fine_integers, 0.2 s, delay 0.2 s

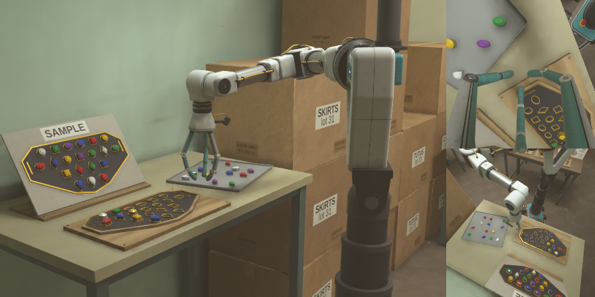R 475 -346 63, 0 1 -100, 4 100 1, 33, tips 0 -23 199, 20 11 200, -20 12 200. Base. Camera 156 1377 569, 14 -96 -23, -99 -15 0
47547,-34640,6347,626,31372,119,3339,0,-2302,19908,2005,1139,19964,-1996,1185,19996,0,0,0

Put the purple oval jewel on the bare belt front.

45657,-44507,5514,-4845,31014,23,3387,0,-2308,19905,1943,1066,19955,-2081,1267,20073,6,-11,0
